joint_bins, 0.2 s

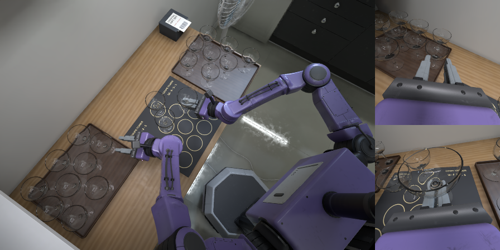R joints 93 24 74 101 6 55 73, 620 53 84, 81 41 -43, 46 -89 0, 10. L joints 142 32 20 111 29 77 103, 617 372 143, 69 59 -42, 65 -76 0, 36. Torso joints 699. Base. Camera 353 324 910, 21 -24 -95, -63 -77 6

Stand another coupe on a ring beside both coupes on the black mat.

126 123 128 120 130 122 127 0 124 129 128 123 126 125 129 97 128 128 128 128
